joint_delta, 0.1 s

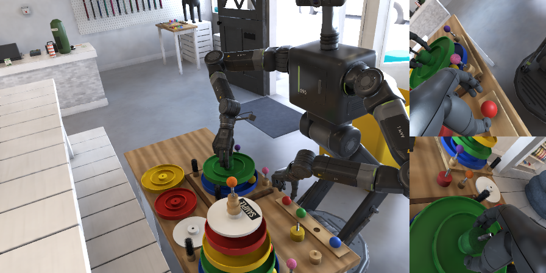R joints 89 49 -114 122 44 -43 52, 399 -114 116, -1 -2 -100, 74 67 -2, 49, tips 14 14 125, 24 79 125, 6 78 125, -10 41 61, -22 40 55. L joints 35 56 -62 123 75 -56 -38, 281 127 62, 0 0 -100, 3 100 0, 47, tips 15 -16 124, 24 -78 125, 6 -78 125, -10 -40 66, -21 -39 59. Torso joints 287. Base. Camera 890 879 845, -33 -81 -48, -90 42 -10

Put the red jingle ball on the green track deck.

R579488407452675652245499t501501500i499500500r500500502l500500503 L499499499498500501499501t500500500i500500500m500500500r500500500l500500500 T501 B500500500
